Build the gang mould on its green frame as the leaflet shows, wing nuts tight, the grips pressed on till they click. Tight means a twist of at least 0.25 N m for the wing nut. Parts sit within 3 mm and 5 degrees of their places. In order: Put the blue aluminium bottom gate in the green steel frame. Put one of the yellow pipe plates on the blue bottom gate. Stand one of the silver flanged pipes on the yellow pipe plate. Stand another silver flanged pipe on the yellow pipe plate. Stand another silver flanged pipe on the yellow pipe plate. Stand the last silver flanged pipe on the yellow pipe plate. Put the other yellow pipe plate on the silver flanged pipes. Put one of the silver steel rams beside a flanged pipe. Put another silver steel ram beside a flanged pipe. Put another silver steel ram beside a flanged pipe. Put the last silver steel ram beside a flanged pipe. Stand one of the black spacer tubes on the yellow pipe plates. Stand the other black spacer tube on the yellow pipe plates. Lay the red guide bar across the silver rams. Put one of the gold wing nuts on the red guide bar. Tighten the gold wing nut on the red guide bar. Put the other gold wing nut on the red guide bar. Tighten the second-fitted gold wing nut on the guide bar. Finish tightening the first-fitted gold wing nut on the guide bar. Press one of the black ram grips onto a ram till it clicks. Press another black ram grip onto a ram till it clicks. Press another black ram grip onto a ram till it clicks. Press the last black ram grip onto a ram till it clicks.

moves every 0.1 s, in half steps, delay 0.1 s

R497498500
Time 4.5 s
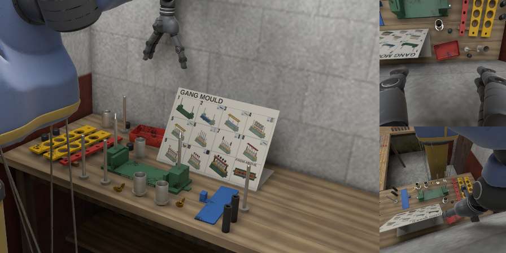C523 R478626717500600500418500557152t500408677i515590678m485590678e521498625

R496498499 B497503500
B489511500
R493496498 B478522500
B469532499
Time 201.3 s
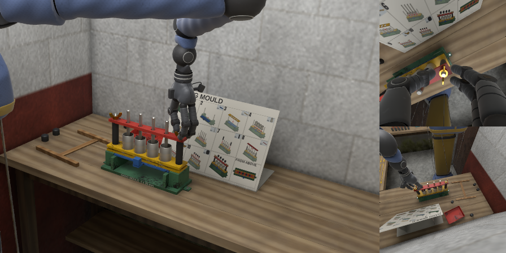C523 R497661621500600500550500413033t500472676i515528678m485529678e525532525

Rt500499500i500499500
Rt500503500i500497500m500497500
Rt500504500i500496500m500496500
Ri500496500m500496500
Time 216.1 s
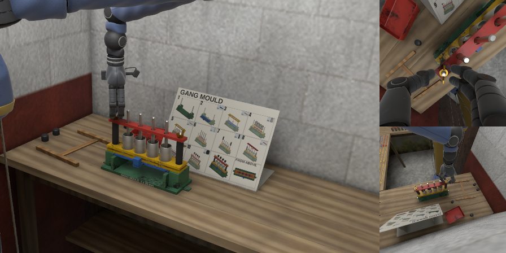C523 R437660653500600500524500403032t500472676i515526678m485526678e510531587

hold
hold
Rt500503500i500496500m500497500
Rt500504500m500496500
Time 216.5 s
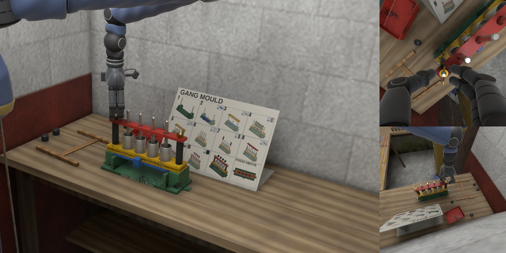C523 R437661653500600500524500403032t500472676i515526678m485526678e509531587

Ri500495500
Rt500504500i500495500m500496500
Rt500504500i500496500m500496500
Ri500495500m500496500
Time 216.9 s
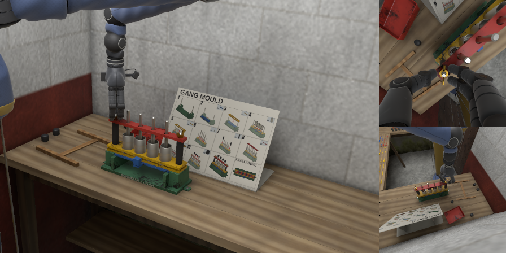C523 R437661653500600500524500403022t500476676i515521678m485522678e509532587

Rt500504500i500495500m500496500
Rt500504500m500496500
Ri500495500m500496500
Rt500504500i500501500m500496500
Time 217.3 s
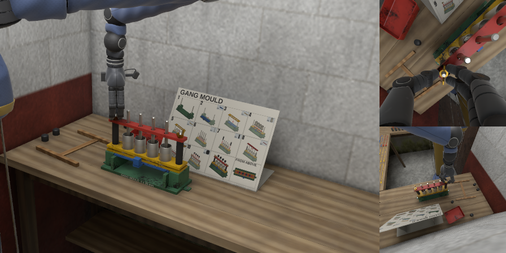C523 R437661653500600500524500403013t500481676i515516678m485517678e509531587

Rt500499501i500501500m500496501
Rt500499500m500496500
Rt500504499i500496499m500498499
Rt500513495i500489496m500492496
R497498500500506500500t500514495i500488496m500491496e500496500
R497498500500536500500t500515493i500488495m500489495
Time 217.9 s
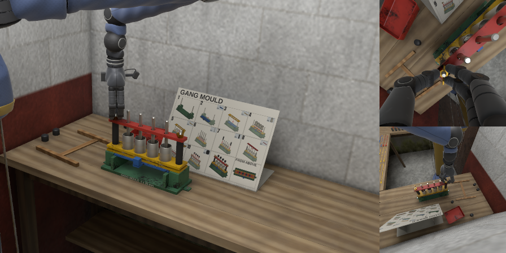C523 R437661653500600500524500403008t500483676i515514678m485514678e509531587

R497498500500568500500t500515493m500488495
R499498499500586500500t500515493i500489496m500486494
R497498497500590500500t500517492i500487495m500485493e504520490
R496498499500590500500t500520491i500486495m500483493
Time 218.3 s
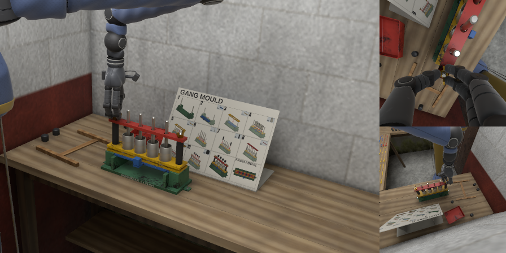C523 R437661654500600500476500403006t500484676i515512677m485514678e510533586

R496498499500588500500t500522490i500485494m500481492
R496498499500590500500e506514494
R494498500500590500500e497480506
R494500500500590500500m500480491e496480507
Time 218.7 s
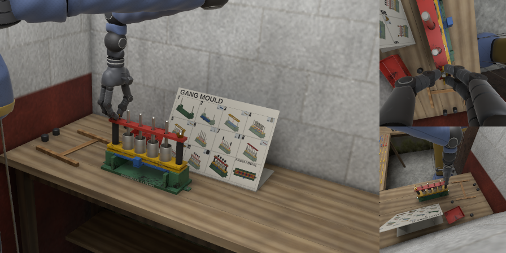C523 R438660653501600500423500437002t500488674i515509676m485515679e511536585

R493502501500588503500m500475488
R493502501500590503500t500518492i500487495m500479491e507522487
R496504501501590501500
R494504503501590501500e504518493
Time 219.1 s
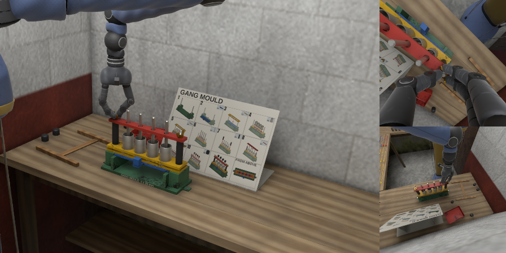C523 R438660653500600499400500495001t500488674i515507675m485516679e510534586

R494504503501584501500e497484503
R494504503500556500500
hold
R496504504501506501500
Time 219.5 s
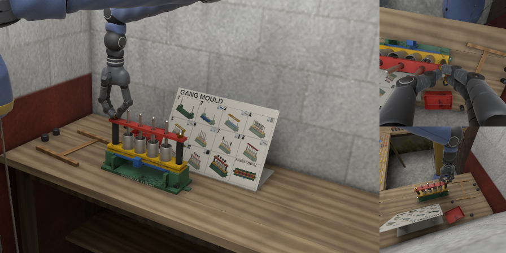C523 R437660653500600499409501541001t500488675i515505675m485517680e510532587

hold
R497504503503506500500
R496504504501526499500e501506499
R496504504500548500500
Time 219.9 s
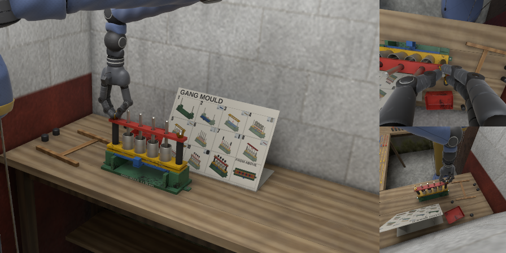C523 R437660652500600500410500544001t500488675i515505675m485518680e510532586

R496504504501558501500
R497504503503558500500
R497504503503540500500
hold
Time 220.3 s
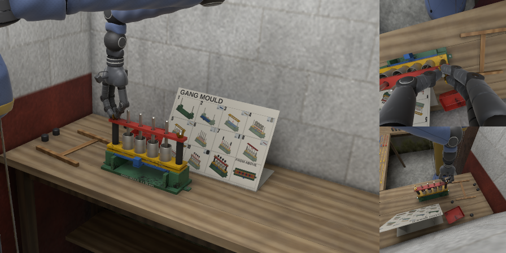C523 R437660652500600500432500574001t500488675i515504675m485519680e510534586

Rt500520490i500493496m500475489
hold
R499504504500508500500e500498500
R499504504500538500500
R499504504501564499500
